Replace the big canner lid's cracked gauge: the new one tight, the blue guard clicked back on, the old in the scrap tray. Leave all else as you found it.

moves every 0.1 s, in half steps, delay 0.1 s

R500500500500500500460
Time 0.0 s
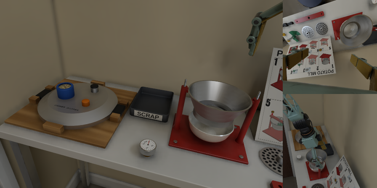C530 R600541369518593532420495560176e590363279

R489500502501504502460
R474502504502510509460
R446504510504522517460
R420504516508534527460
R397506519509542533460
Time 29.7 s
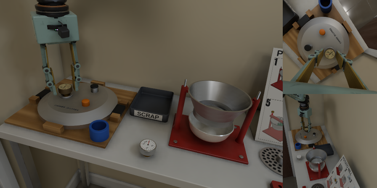C530 R440587407500600500413500451058e504438332

R500502498500530500500
R500500500500562500500
R500500500500580500500
R502500500500582500500
R500500500500584500500
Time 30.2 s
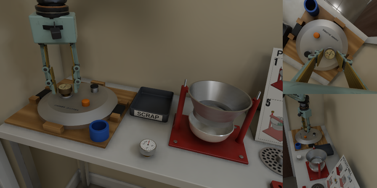C530 R440587407500600500400500493058e504437331

R500500500500584500500
R500500500500584500500
R500500500500582500500
R500500500500582500500
R500502500500582500500
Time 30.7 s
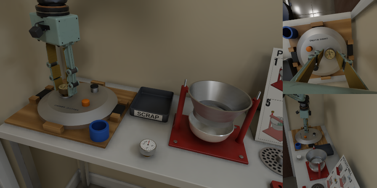C530 R440587407500600500422500563058e504438332

R500502500500584500500
R500500500500584500500
R500500500500584500500
R500500500500582500500
R500500500500582500500
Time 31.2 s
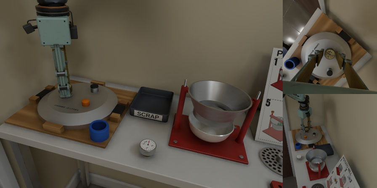C530 R440587407500600500487500599058e504438332

R500500500500582500500
R500500500500584500500
R500502500500584500500
R500500500500584500500
R500500500500582500500
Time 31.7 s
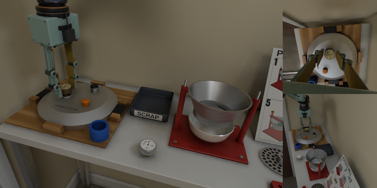C530 R441587407500600500558500581058e504438332

R500500500500582500500
R500500500500582500500
R500500500500582500500
R500500500500584500500
R500500500500584500500
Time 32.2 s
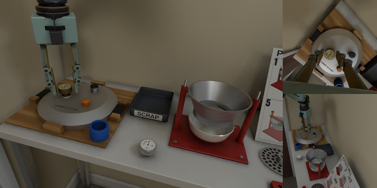C530 R441587407500600500598500520058e504438332

R500500500500584500500
R500500500500582500500
R500500500500582500500
R500500500500582500500
R500500500500582500500
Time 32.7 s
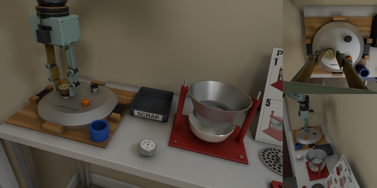C530 R441587407500600500585500447058e504438332

R500502500500584500500
R500500500500584500500
R500500500500582500500
R500500500502582500500
R500500500502582500500
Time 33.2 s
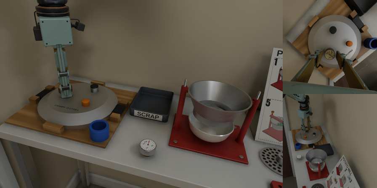C530 R441587407500600500525500403058e504438332

R498500500500584500500
R500500500500584500500
R500502500500582500500
R500500500500580500460
R500500500500558500460
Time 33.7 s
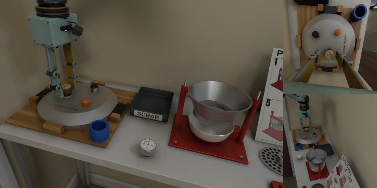C530 R440588407500600500452500412058e504438332

R500500500500528500460
hold
hold
hold
R500500500500500500460
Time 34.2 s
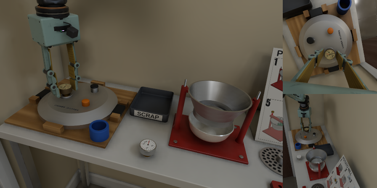C530 R440588407500600500436500423050e504438332

R500500500500500500490
R500500500500498500490
R500500500500476500490
R500500500500444500500
R500500500500422500500
